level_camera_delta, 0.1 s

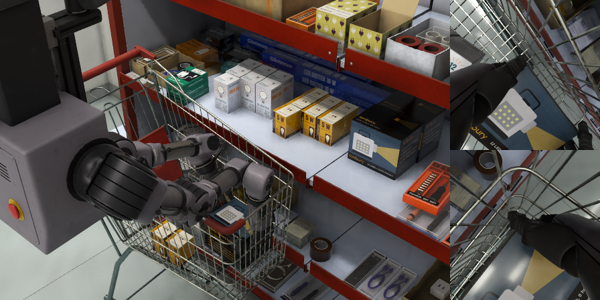R 38 1221 1359, -48 71 52, 54 70 -46, 26, tips 69 88 86, 28 125 113, 5 132 120, -18 125 114, -41 106 99. L -2 1188 1395, 69 37 -63, 22 -93 -30, 31, tips 56 -104 74, 30 -144 96, 5 -156 99, -20 -147 95, -44 -123 85. Base. Camera 1417, -2 57 82, 100 3 0

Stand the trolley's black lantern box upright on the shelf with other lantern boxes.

R501450513505501508484t500500500i499494504m500497502r500496503l502494503 L505451508493501495498t499500500i500500497m500504505r500504504l500500497 B500500500
